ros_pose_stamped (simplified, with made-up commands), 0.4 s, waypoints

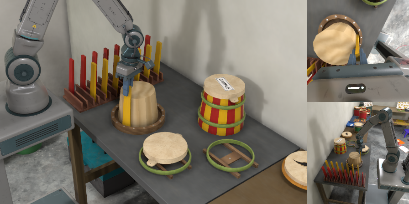R 379 -169 165, -12 3 -99, -93 -35 10, 10. Camera -479 -1368 1071, 53 65 -54, 78 -63 1
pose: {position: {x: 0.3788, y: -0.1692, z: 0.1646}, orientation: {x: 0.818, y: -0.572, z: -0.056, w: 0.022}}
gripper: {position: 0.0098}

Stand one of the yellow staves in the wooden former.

pose: {position: {x: 0.3795, y: -0.1693, z: 0.1645}, orientation: {x: 0.818, y: -0.572, z: -0.056, w: 0.021}}
gripper: {position: 0.0375}
